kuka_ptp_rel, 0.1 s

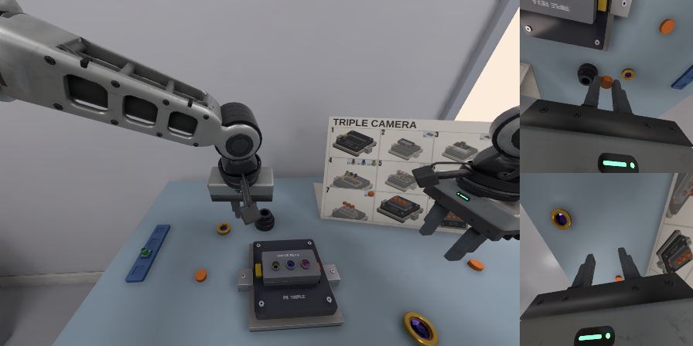R joints 122 91 -105 127 -80 104 -49, 298 -366 111, 0 0 -100, 100 -7 0, 42. L joints 130 8 -119 103 111 -60 77, 418 -12 109, 26 -3 -96, 12 99 0, 21. Torso joints 238. Base. Camera 129 -11 384, 85 -10 -52, -12 -99 0

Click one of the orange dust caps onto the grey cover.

R: PTP_REL {A1 0.06, A2 -0.03, A3 0.06, A4 -0.04, A5 0.08, A6 0.08, A7 0.01}
L: PTP_REL {A1 1.85, A2 -1.88, A3 1.84, A4 2.11, A5 1.33, A6 0.06, A7 4.30}
L: GRIP(0.5)
